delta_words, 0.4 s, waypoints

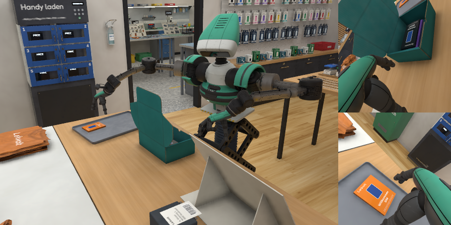R -432 585 1608, -10 99 -8, -78 -3 62, 96, tips 15 -11 123, 23 104 125, 7 104 125, -10 41 66, -21 39 60. L 190 556 1166, -15 98 -10, 95 12 -29, 96, tips 15 12 123, 23 -106 124, 6 -106 125, -10 -40 66, -21 -39 60. Base. Camera 706, -1 35 94, 100 2 0

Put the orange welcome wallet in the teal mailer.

R left 45 down 3 away 10 tipnear 1 cw 9 tipleft 1t500500500i500501500m500500500r500500500l500500500 L right 0 tipaway 0t500500500i500500500m500500500r500500500l500500500 B500500500
